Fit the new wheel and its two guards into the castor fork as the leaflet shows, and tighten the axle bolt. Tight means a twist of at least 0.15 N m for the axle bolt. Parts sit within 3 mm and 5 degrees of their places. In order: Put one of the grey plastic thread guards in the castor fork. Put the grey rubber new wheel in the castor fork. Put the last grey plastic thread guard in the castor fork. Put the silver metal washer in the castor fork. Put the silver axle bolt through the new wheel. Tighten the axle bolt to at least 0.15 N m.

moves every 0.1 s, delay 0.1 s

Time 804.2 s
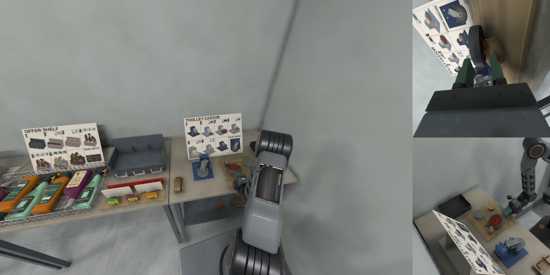C539 R546676378489535593502594465032e552575334

R497497508492502500500
hold
R500499500498500499500
hold
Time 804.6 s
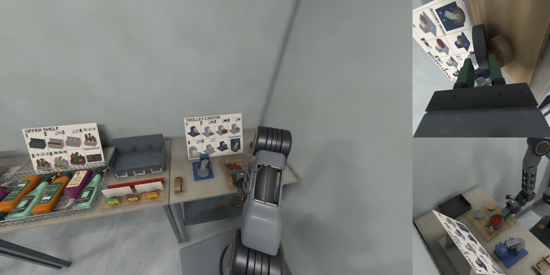C539 R545675381491542590501591458030e548569331

R500500500500500500500
hold
hold
hold
R500501501
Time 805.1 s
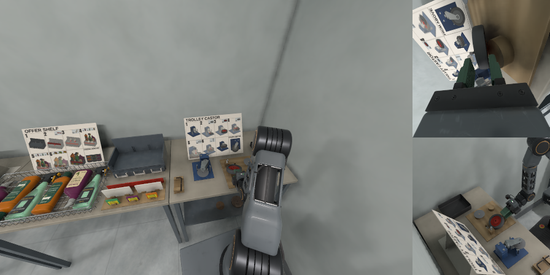C539 R545675381491542590501591458030e548569331

R500502502
R500502503
R500501503
R500501503
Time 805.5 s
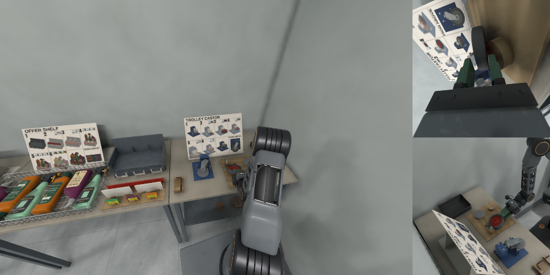C539 R545675382491542590501591458030e548570331

R500502503
R499502504
R499502504
R500502504
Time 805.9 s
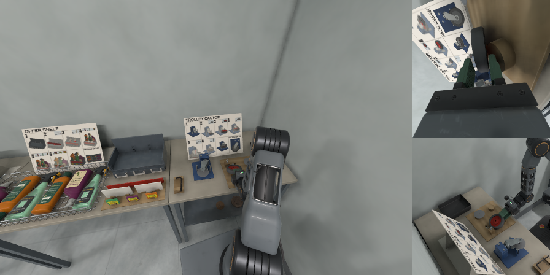C539 R545676384491542590501591458030e547570332

R500502504
R499502504
R499501504
R500501503
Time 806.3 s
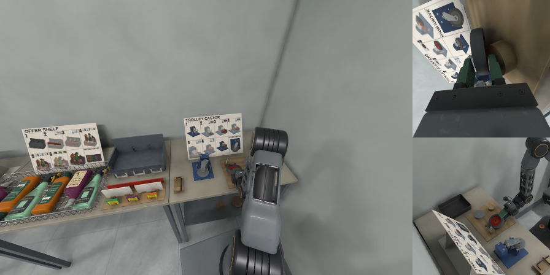C539 R544677385491542590501591458030e547571333

R500500500
hold
hold
hold
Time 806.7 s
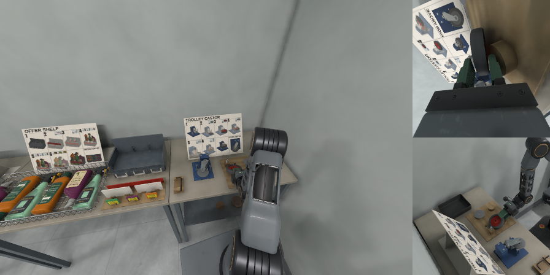C539 R544677385491542590501591458030e547572333

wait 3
R501499501
hold
R500499502
R500500502
R500500502
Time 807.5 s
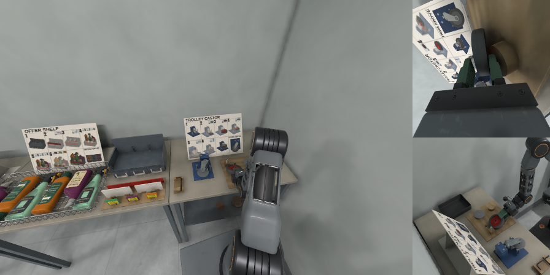C539 R545677386491542590501591458030e547571333

R500500502
R500500503
R500500503
R500500503
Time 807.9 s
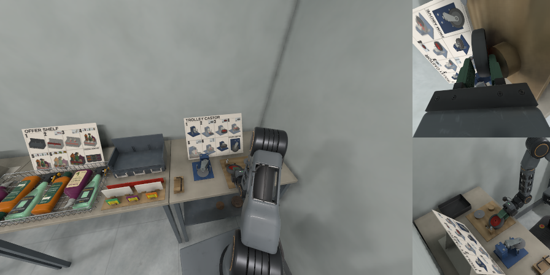C539 R545677387491542590501591458030e547571333

R500500503
R499500503
R499500503
hold
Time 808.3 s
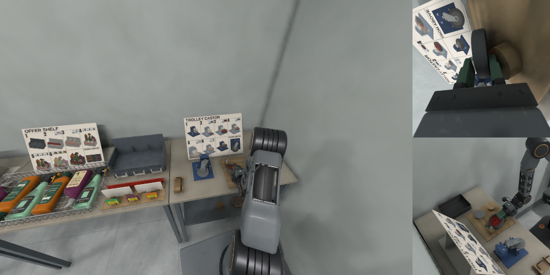C539 R544677388491542590501591458030e546572333

hold
hold
R500500500500500500493
hold
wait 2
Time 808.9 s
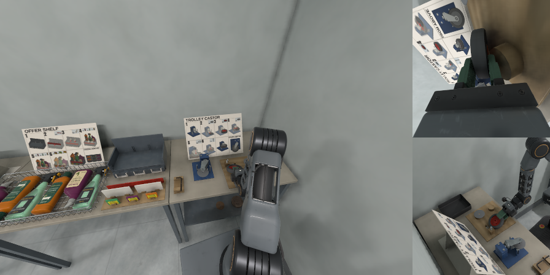C539 R544677388491542590501591458028e546572333

R500500500500500500493
hold
hold
R500499500500500500504
hold
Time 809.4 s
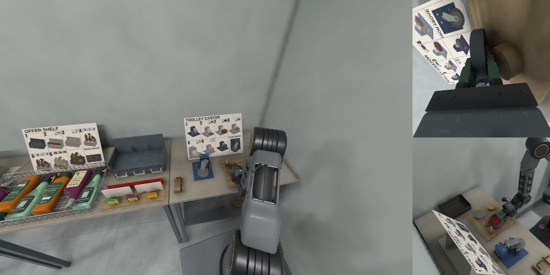C539 R544677388491542590502591458024e546572333

hold
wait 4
R500499499503500500500
R500498498505499500500
R500498498506499500500
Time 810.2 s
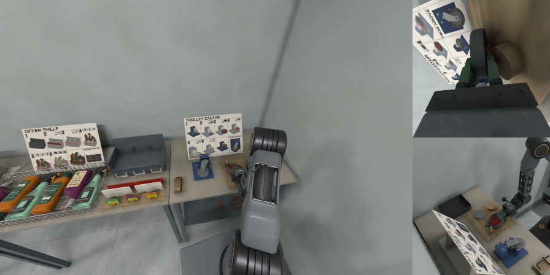C539 R544677388491541591502591459024e546572333

R500498498506499500500
R500499497506499500500
R500498497506499500500
R500498497506499500500
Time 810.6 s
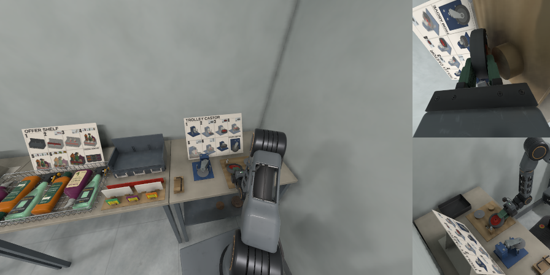C539 R544676387490533594502594467024e548575335

R500498498506499500500
R500498498506499500500
R500498497505499500500
R500499498503500500500
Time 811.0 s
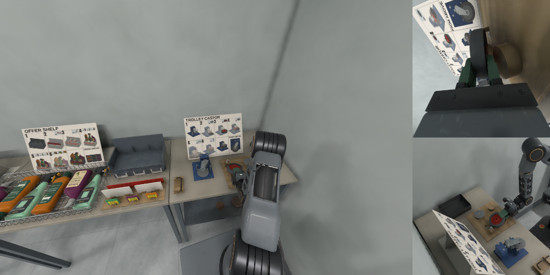C539 R544675386488525596502597475024e550578336

hold
R500499500501500500500
R500499500
hold
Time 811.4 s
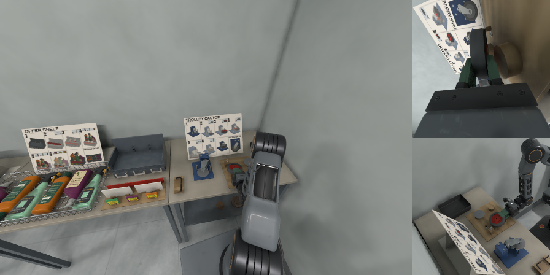C539 R544675385488522597503597478024e550579337

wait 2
R500499499502500500500
R499498498505499500500
R499497497506499501500
R498497497507499501500
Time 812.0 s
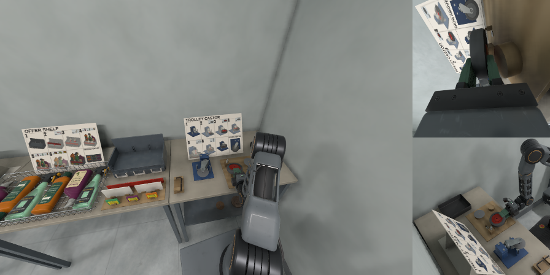C539 R544675385488519597503598481024e551580338

R497498496507498501500
R496498495507498501500
R495498494507498501500
R493498494507497501500
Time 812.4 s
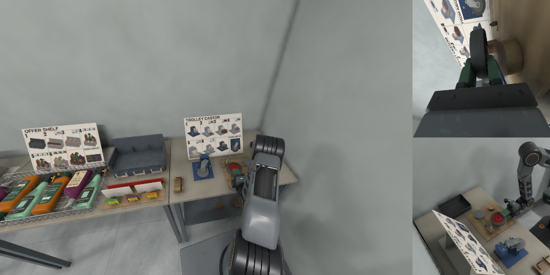C539 R543674383485509598501600491024e552584339

R492498494506496501500
R491498493505496501500
R489499491504495501500
R486499490504494500500
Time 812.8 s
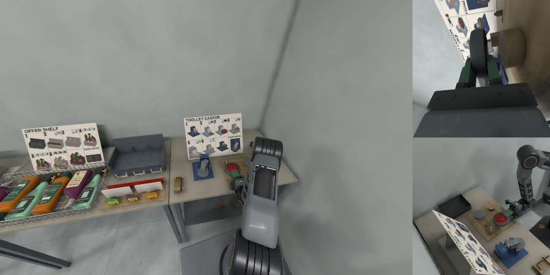C539 R540673381480501598500600499024e553589341

R483499488503493500500
R479500487502492501500
R477500487502491501500
R476500486502491501500
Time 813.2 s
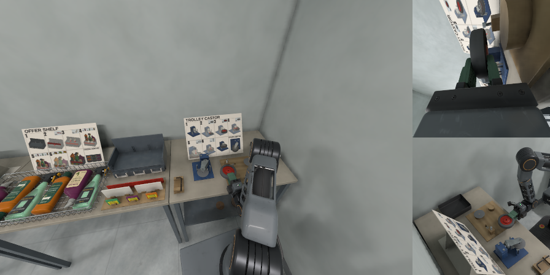C539 R533673375470497595499600503024e552591342

R478500487502492500500
R479500489501493500500
R481500491500493500500
R483500492500494500500
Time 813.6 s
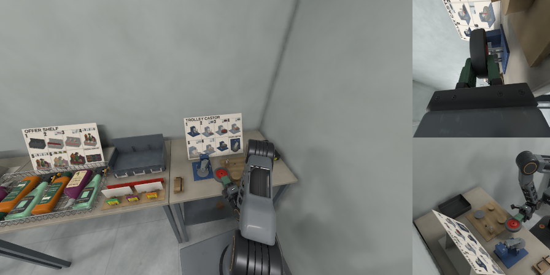C539 R523673370459495591498600505024e548594344

R484500492501495500500
R485500493501495500500
R486500494500495500500
R487501494500496501500
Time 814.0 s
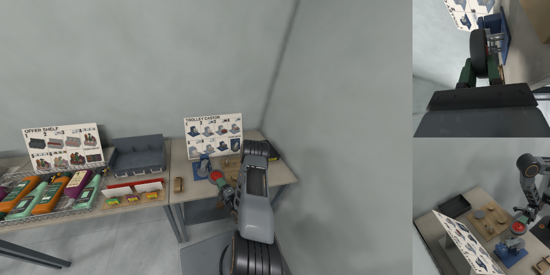C539 R516673366452494587498600505024e544594345

R488501494500497501500
R489500495500497500500
R491500497500497500500
R492500498
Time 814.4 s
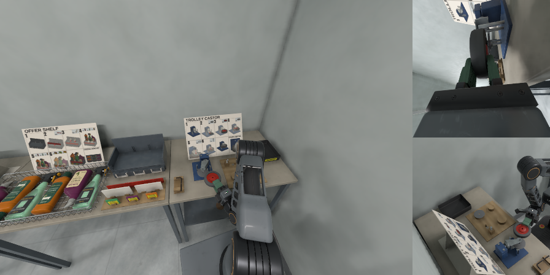C539 R511674364447495585497600505024e540595346

R496500499501499500500
R499500499
hold
hold
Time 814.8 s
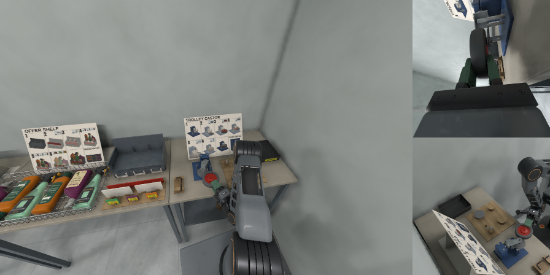C539 R509674363446494584497600505024e538596347

hold
R499499501
R498499501500501500500
R497498502
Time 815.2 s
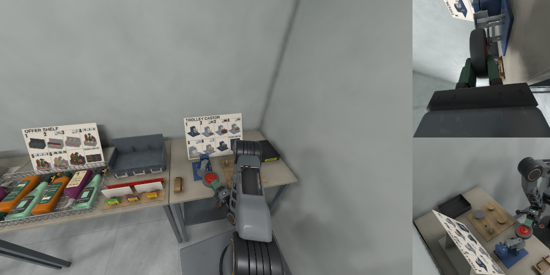C539 R508674364446494584497600505024e538596347

R497498502500502501500
R496499503500502501500
R495500503500502500500
R495499503500503500500
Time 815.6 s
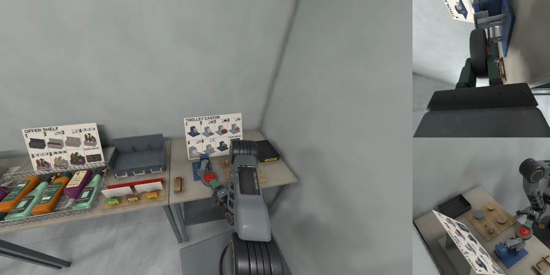C539 R507673365448494585497600505024e534595347

R496499503500504500500
R495500503500504500500
R495500503500503500500
R496500503500503500500
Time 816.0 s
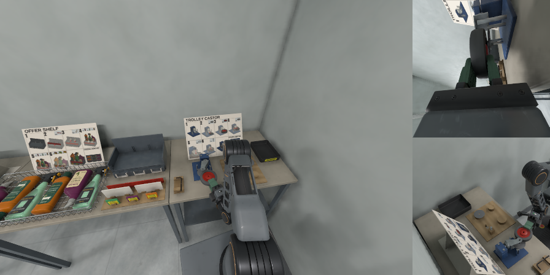C539 R505673366453495588497600505024e528595347

R496500503501504500500
R495500502501504500500
R495499502500504500500
R496499503500504501500
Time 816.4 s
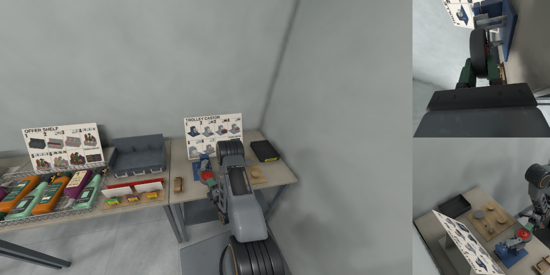C539 R503673367457494590498600505024e522595346

R496499503500504500500
R495500503500504500500
R495500503500504500500
R496500503501505500500
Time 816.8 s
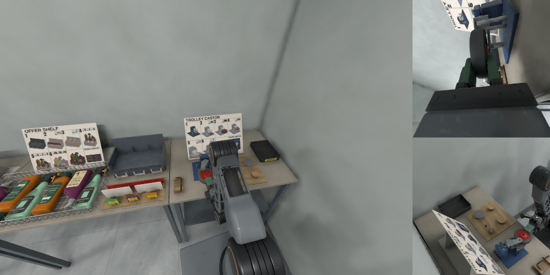C539 R501673368463495593498600505024e515594345

R496499503501505500500
R496499503500504500500
R496499503500504500500
R496500503500504500500
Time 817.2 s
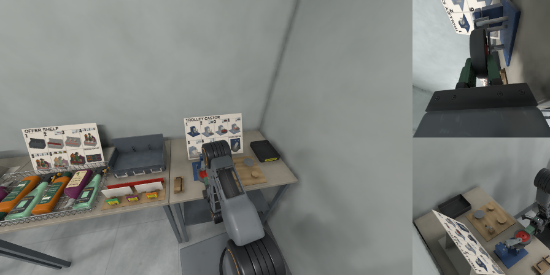C539 R499673370469494595498600505024e509594343

R496500504500504500500
R496500504500504500500
R496499504501504500500
R496499503501504500500
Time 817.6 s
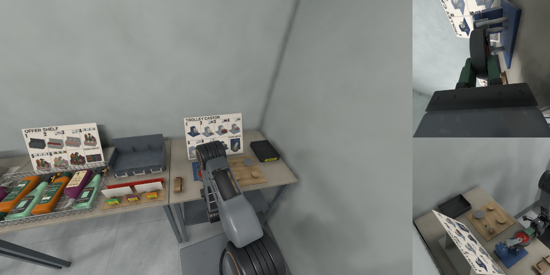C539 R498673371474495597499600505024e503594341

R497500503500504501500
R497500503500504501500
R496499504500503500500
R496499504500503500500
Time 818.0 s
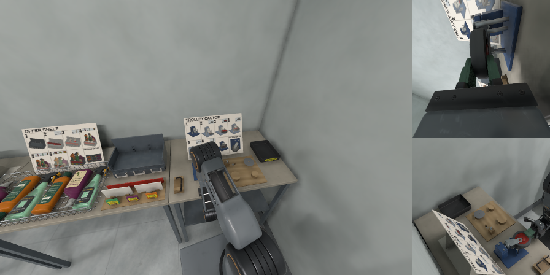C539 R496673373481494598498600505024e499593339

R497499504500504500500
R498500503500503500500
R498500503500502500500
R499500501501501500500
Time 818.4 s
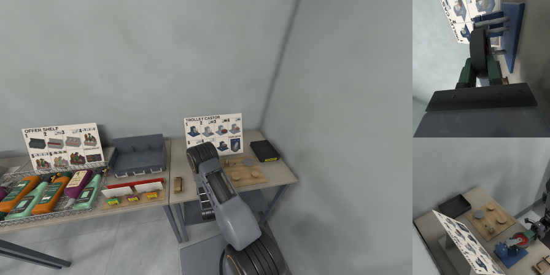C539 R495673374485495599499600505024e496592337

hold
hold
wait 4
R501500501
hold
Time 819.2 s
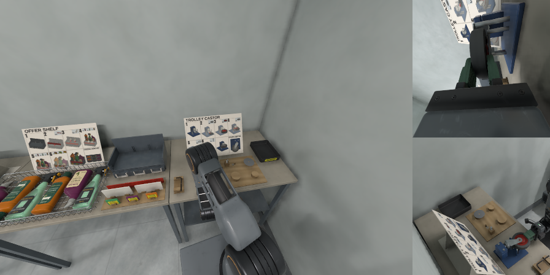C539 R494673374486494599499600506024e495593337

hold
R500500500
hold
R500500500
R500500500
hold
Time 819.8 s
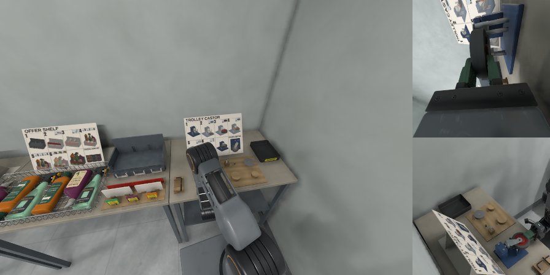C539 R495674375486494599499600506024e495593337

hold
R500500500
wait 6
R500500500499500500515
R500500500499500500510
hold
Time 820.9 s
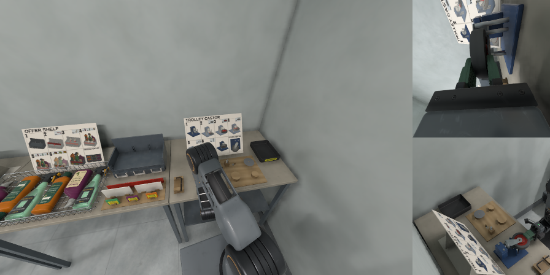C539 R495674375486494599499600506024e495593337

hold
hold
hold
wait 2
R501500497
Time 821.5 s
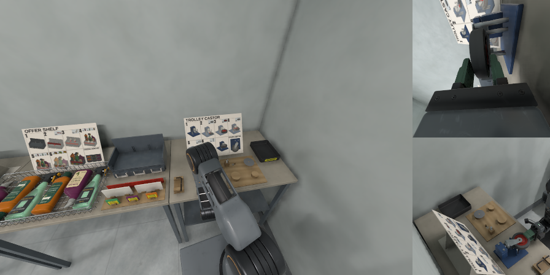C539 R495674375486495599499600505034e495593337

R501501494499500499500
R501501492498500499500
R501500492498500500500
R502500493498500500500
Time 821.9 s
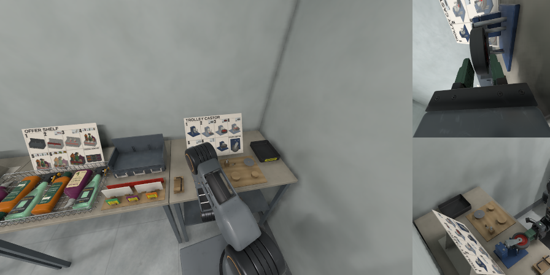C539 R495674372486497599500600503034e495593336

R502500493498501499500
R502500492498501499500
R501500493498500500500
R501500496
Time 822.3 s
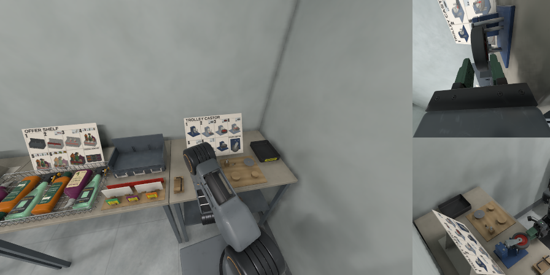C539 R496674369487500599501600500034e493592335

hold
hold
hold
R500500500500500500493
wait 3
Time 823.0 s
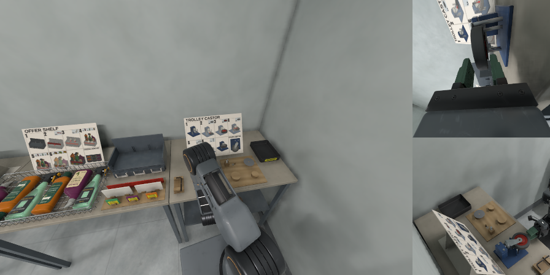C539 R496674368486500599500600500034e493591335

hold
R500500500500500500493
hold
R500500500500500500493
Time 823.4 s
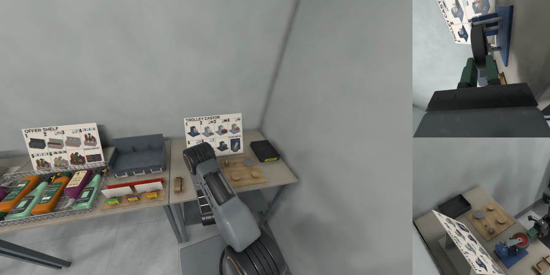C539 R496674368486500599500600500020e493591335

hold
R500500500500500500495
hold
hold
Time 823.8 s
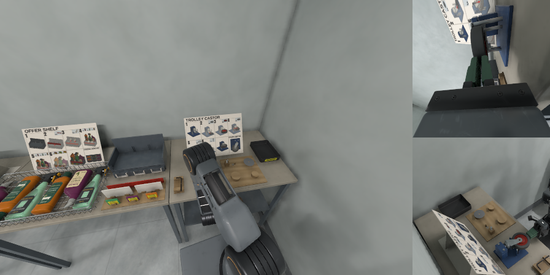C539 R496674368486500599500600500006e493591335

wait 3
R500500500500500500503
R500500500500500500503
R500500500500500500503
hold
R500500500500500500497
hold
hold
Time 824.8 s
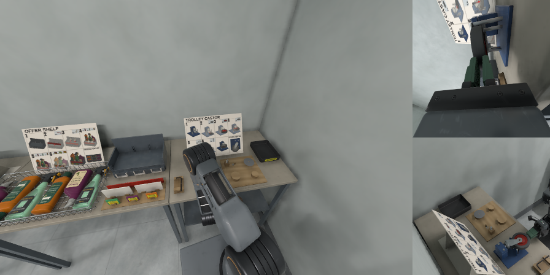C539 R496674368486500599500600500009e493591335

hold
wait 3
R500500501
R500500502
R500500503
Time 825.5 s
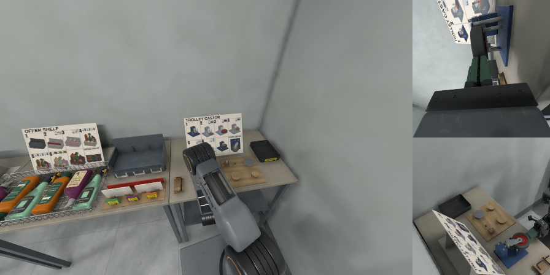C539 R496674368486500599500600500002e493591335

R499500503
R499500503
R499500504
R500500504
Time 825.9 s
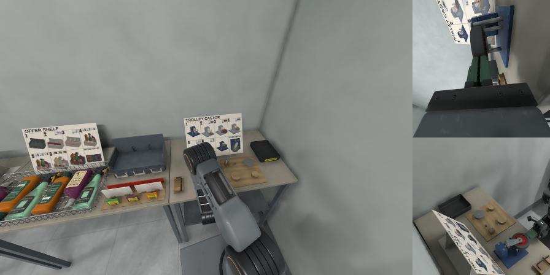C539 R496674370486500599500600500002e494591335

R500500503
R500500503
hold
R500500502
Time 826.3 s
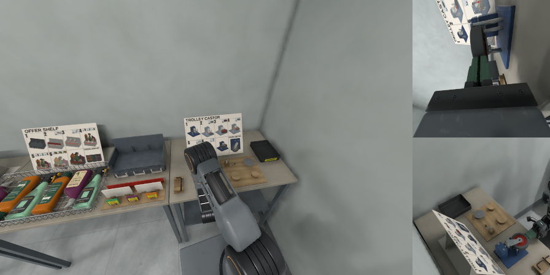C539 R496674371486500599500600500002e494591336

hold
R500500502
hold
R500500500
